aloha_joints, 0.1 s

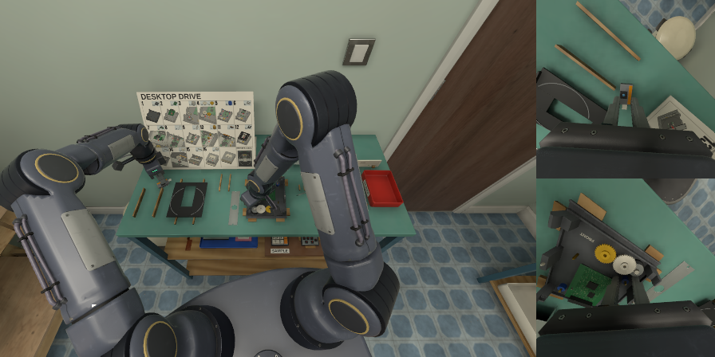R joints -31 49 -20 116 -17 8 8, 438 -73 19, 23 10 -97, -43 90 -1, 22. L joints 10 60 10 61 -33 62 -59, 621 254 39, 0 1 -100, 94 34 0, 19. Torso joints 541. Base. Head -15 54. Camera 44 -18 724, 56 -15 -81, -26 -97 0
[0.173, 1.052, 0.173, 1.061, -0.580, 1.077, -1.023, 0.18, -0.550, 0.863, -0.350, 2.032, -0.289, 0.136, 0.133, 0.20, 0.541, 0.000, 0.000, 0.000, -0.259, 0.950]

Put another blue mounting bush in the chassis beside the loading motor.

[0.173, 1.052, 0.173, 1.061, -0.581, 1.077, -1.023, 0.18, -0.549, 0.859, -0.350, 2.031, -0.290, 0.140, 0.132, 0.20, 0.541, 0.000, 0.000, 0.000, -0.258, 0.950]
